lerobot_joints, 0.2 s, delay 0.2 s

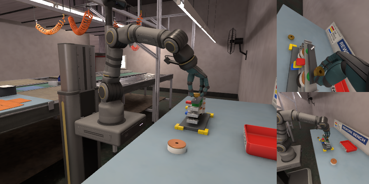R joints 21 6 4 97 36 63 -75, 482 -25 129, 0 0 -100, 71 71 0, 21, tips 13 21 104, 17 56 106, 3 54 105. Torso joints 425. Base. Camera 582 -698 258, -45 87 -19, 89 46 0
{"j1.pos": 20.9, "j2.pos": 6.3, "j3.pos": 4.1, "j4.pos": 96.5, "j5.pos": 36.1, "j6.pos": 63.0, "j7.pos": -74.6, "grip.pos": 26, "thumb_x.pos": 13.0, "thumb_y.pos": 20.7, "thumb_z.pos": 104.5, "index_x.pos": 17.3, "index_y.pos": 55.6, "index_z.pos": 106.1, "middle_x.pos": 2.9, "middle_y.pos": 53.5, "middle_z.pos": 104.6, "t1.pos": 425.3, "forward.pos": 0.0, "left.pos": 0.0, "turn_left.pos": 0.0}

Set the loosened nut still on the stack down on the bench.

{"j1.pos": 21.5, "j2.pos": 4.4, "j3.pos": 3.1, "j4.pos": 94.4, "j5.pos": 34.7, "j6.pos": 64.7, "j7.pos": -69.4, "grip.pos": 8, "thumb_x.pos": 15.3, "thumb_y.pos": 35.6, "thumb_z.pos": 100.4, "index_x.pos": 16.7, "index_y.pos": 42.4, "index_z.pos": 102.2, "middle_x.pos": 3.2, "middle_y.pos": 51.3, "middle_z.pos": 103.7, "t1.pos": 425.3, "forward.pos": 0.0, "left.pos": 0.1, "turn_left.pos": 0.0}
